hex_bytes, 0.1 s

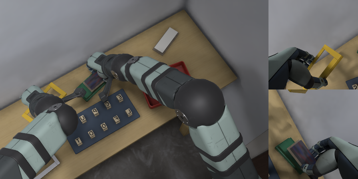R -104 1016 428, 0 100 1, -75 -1 66, 29, tips 13 16 105, 18 58 105, 4 57 105, -10 56 102. L -245 942 309, 0 100 0, 74 0 -67, 50, tips 12 -7 105, 17 -70 108, 3 -68 106, -11 -68 102. Base. Camera 1883, 0 94 35, 100 0 0

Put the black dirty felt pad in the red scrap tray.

72C7177E57FE7FE860D16800800800800800800800800800800800800800800800800800800909800800800800800800800800800800800800800800800
